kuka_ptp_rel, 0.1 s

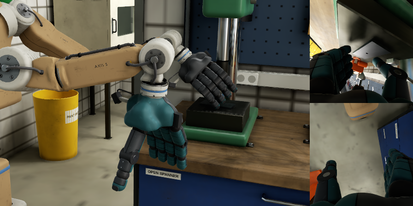R joints 73 9 34 17 -108 -62, 692 -150 103, -9 1 -100, 28 96 -1, 156, tips 0 -96 181, 43 93 184, 14 93 184, -14 93 184, -43 93 184. L joints 36 39 82 29 -73 -56, 751 449 143, 71 9 -70, -37 89 -27, 65, tips 0 50 180, 43 -41 183, 14 -41 183, -14 -41 183, -43 -41 183. Torso joints 556. Camera 1000 -978 501, -32 91 -26, 94 33 2

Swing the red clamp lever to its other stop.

L: PTP_REL {A1 0.10, A2 0.08, A3 0.01, A4 0.06, A5 -0.11, A6 0.01}
L: GRIP(60.6)
L: SET_thumb({thumb_x 0.0, thumb_y -1.2, thumb_z 0.0})
